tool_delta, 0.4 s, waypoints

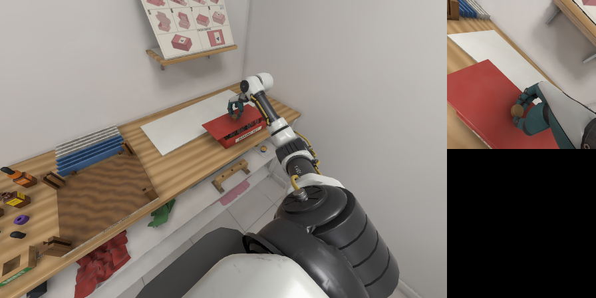R 70 467 650, 0 100 -1, -74 1 67, 19, tips 15 29 124, 24 65 126, 6 61 125, -10 43 56, -22 42 51. Base. Camera 608, 1 75 66, 100 -2 0

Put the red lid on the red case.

R451492509500500501485t503523492i498485495m500492497r500500500l500500500 B500500500
